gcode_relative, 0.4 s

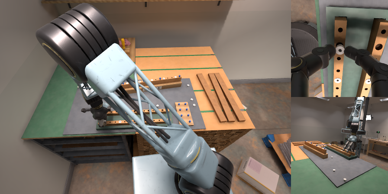R 483 416 98, 0 1 -100, 100 -7 0, 14, tips 0 -19 176, 30 110 168, 0 18 178, -30 111 167. Camera 14 195 939, 60 -7 -80, -11 -99 0

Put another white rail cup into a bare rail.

G91 G1 X-0.2 Y0.4 Z-6.6 A0.0 B0.0 C0.0 S0.3
